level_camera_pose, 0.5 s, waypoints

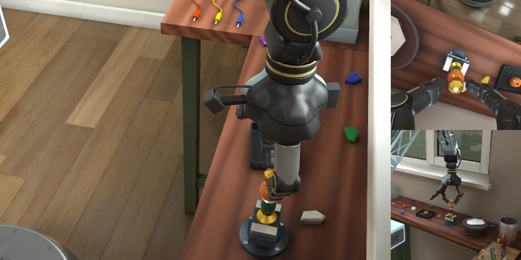R 112 530 489, 0 100 0, -6 0 100, 32, tips 0 -29 176, 30 121 160, 0 27 178, -30 120 161. Camera 688, 0 68 74, 100 0 0
R528633372500600500494500600032t500500500i500500500m500500500r500500500

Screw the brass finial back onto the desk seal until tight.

R528632372500600500415500553032i500503497m500500499r500502498
